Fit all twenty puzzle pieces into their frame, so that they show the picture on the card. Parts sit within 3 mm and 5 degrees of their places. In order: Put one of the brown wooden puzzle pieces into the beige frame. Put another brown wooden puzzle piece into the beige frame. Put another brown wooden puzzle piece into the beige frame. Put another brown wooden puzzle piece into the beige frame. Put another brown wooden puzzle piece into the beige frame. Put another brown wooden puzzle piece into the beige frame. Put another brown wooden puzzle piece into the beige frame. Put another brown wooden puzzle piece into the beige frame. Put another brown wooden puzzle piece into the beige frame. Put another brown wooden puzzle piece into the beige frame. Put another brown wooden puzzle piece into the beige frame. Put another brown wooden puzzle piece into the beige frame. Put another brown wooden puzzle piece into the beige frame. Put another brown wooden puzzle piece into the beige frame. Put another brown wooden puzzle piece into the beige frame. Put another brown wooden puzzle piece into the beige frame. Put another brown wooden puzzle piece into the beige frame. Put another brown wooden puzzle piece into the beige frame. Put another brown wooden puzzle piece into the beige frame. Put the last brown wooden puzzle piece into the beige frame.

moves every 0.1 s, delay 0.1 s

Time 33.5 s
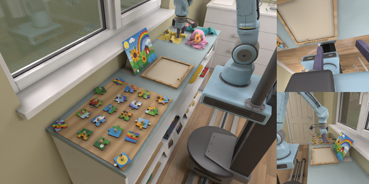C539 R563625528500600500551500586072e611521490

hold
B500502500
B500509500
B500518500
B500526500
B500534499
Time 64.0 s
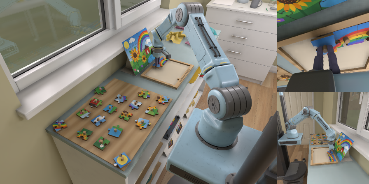C539 R532670525500600500560500580010e557570464

R500504500
R500504500
R500504500
R500504500
R500504500
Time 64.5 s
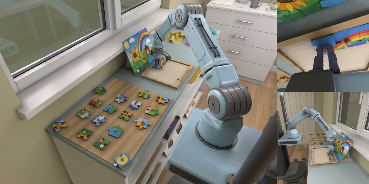C539 R532672525500600500560500580010e556571464

R500503500
hold
hold
hold
R500499500500500500514
hold
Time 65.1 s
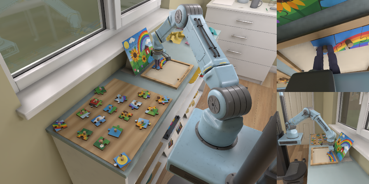C539 R532673525500600500560500580010e556572465

R499498499
R499498499
R499495499
R500492499
R499486498
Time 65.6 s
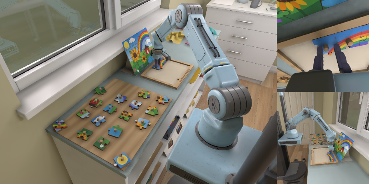C539 R532672524500600500560500580025e556571464

R497481495
R491480487e500482489
R485483477
R477489466
R471494458
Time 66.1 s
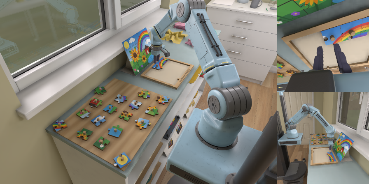C539 R528663518500600500560500580025e556563459

R468498453
R468499450
R467500450
R467500450
R466500449500501500500
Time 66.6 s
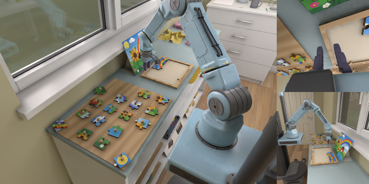C539 R511661493500600500560500580025e545552446

R466500449
R467500450
R467500450
R467500450
R467500449
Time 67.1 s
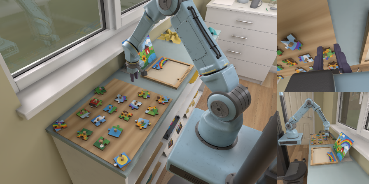C539 R493661465500600501561499579025e531547431

R466500450
R466500449
R467500449
R467500449
R467500450
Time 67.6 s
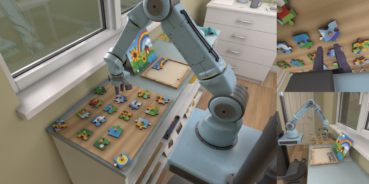C539 R474661437500600501561499579025e519546414

R467501451
R469502454499501501500
R472503458
R479506468500500500500
R486510478
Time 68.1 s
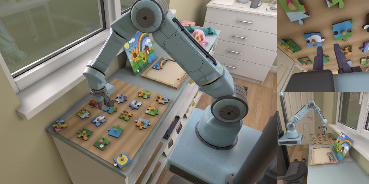C539 R457662411500600500562500578025e509549398

R493511489
R497510495
R499508498
R499505500
R500502501
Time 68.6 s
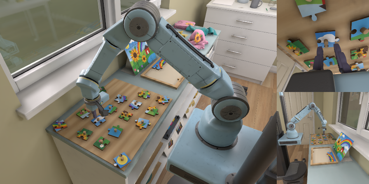C539 R453667405500600500562500579025e504553395

hold
hold
hold
R500502500
R500504500
R501507499
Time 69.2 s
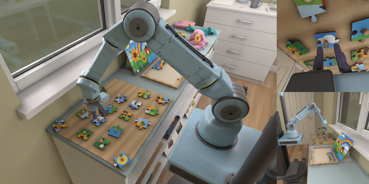C539 R453668405500600500562500579025e504554395

R501509499
R500510500
R500509500
R500507500
R500505500500500500483
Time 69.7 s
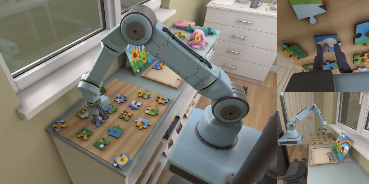C539 R453672405500600500562500579025e502556395

R500502501
R501500502
R501499501
R501498500
R500495500
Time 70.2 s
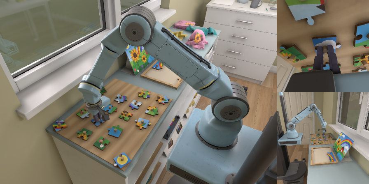C539 R454674405500600500562500579011e501557396

R500493500500500500496
R500493500
R500493500
hold
R500498500
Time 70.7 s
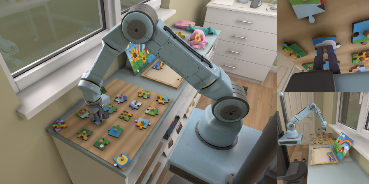C539 R454670405500600500562500579010e503555395

hold
hold
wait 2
R500497501
R502492503
R506487509
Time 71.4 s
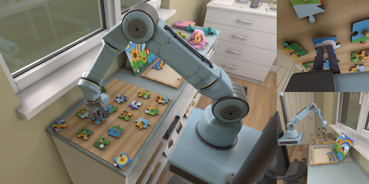C539 R454669405500600500562500579010e503554395

R512484517500499500500
R519485529500498500500
R525488539500498500500
R530492546500497500500
R533496549500497500500
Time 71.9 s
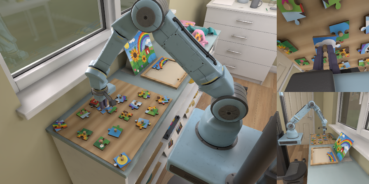C539 R462662417500600500560500580010e511548402

R533499549500497499500
R532501550500497499500
R533500550500497500500
R533500550
R533500550501498500500e525501533
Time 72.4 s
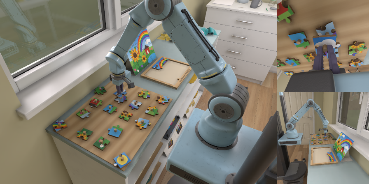C539 R480661445500600500555500584010e523546420

R533500550501497500500e526503532
R533500550500497500500e525505529
R533500550500497500500e524507528
R533500550500497500500
R534500550500497500500
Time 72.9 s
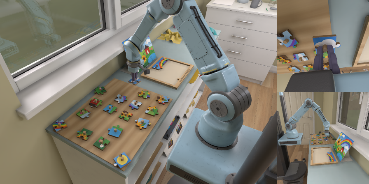C539 R498661472500600500551500586010e537548437

R533500549500497500500
R533500550501497500500
R532500548501498500500
R530501545500498500500
R526503539500498500500
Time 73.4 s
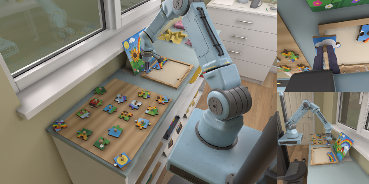C539 R516661499500600501546500589010e550554450

R519506529501498500500
R512510518
R506513509
R502513503500500500500
R500512501
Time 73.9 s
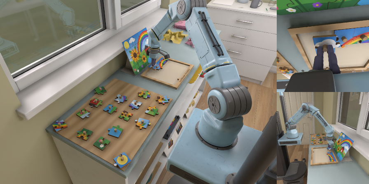C539 R526665513500600501543499590010e556562458

R500509500
R500506500
R500503500
hold
hold
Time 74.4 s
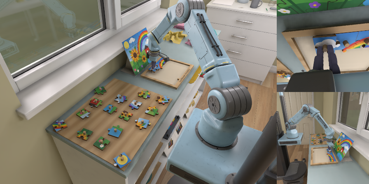C539 R526670514500600501543499590010e555564460

hold
R500500500500499500500
hold
R501500499500498500500
hold
R500501500
R500503500
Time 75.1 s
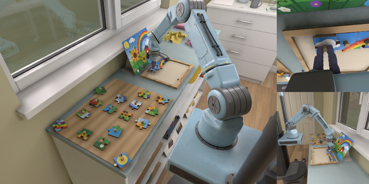C539 R526670514500600501541499591010e556564460

R500504500
R500504500
R500504500
R500503500
R500502500
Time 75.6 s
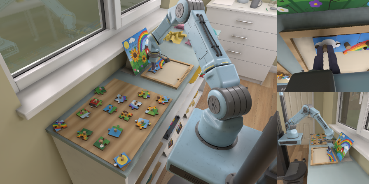C539 R526672514500600501541499591010e555565461

hold
hold
R500499500500500500514
hold
R500498499
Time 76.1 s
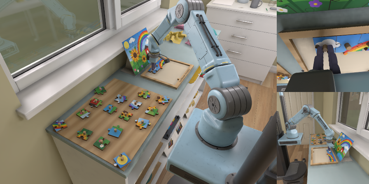C539 R526672514500600501541499591014e555566461

R499498498
R499495499
R500492499
R500487498500499500500
R498483494500498500500
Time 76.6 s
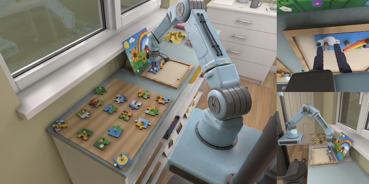C539 R526669513500600501541499591025e555564460

R496482484500496500500
R493484472500493500500
R490490458500490500500
R487495448500488500500
R486498442499486500500
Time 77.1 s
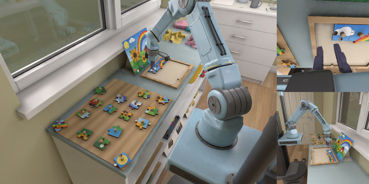C539 R522662498499600501529499596025e555553452

R486499439499485500500
R486500439500486500500
R485500439500486500500
R485500438500485499500
R485500439500485499500
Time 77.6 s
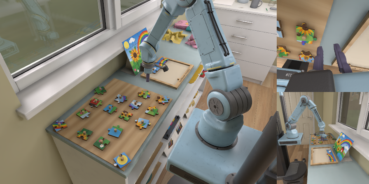C539 R514661464499600501502499600025e549542437

R485500438499485500500
R486500438499486500500
R486500438499486500500
R485500438500485500500
R485500438500485500500
